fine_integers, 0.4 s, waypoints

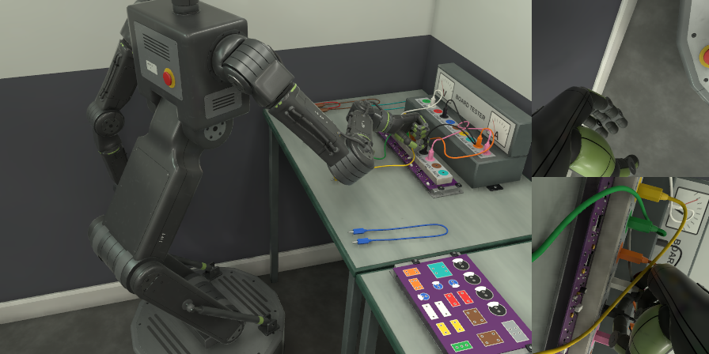R 565 -354 861, 24 -86 -45, 97 25 3, 0, tips 17 37 107, 18 58 110, 6 45 63, -10 43 56, -22 42 51. L -161 304 439, -69 -32 -65, -40 -58 71, 36, tips 15 -21 124, 21 -72 126, 4 -73 125, -12 -73 122, -27 -75 109. Base. Camera -649 -1121 1668, 52 65 -55, 77 -63 -1
56516,-35435,86142,13200,16800,-7754,0,1692,3743,10660,1790,5834,11041,643,4509,6280,-989,4306,5603,-2195,4188,5068,-16126,30358,43887,22344,-8992,-7551,3607,1526,-2134,12447,2098,-7229,12563,408,-7252,12519,-1244,-7296,12170,-2721,-7544,10924,0,0,0

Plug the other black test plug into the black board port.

56555,-35403,86151,13194,16799,-7739,523,1758,3023,10611,1754,6377,10683,643,4479,7160,-985,4086,6315,-2145,3909,5589,-16134,30329,43911,22270,-9051,-7536,3663,1512,-2144,12450,2099,-7228,12538,406,-7262,12540,-1246,-7290,12171,-2718,-7601,10953,-7,0,-9
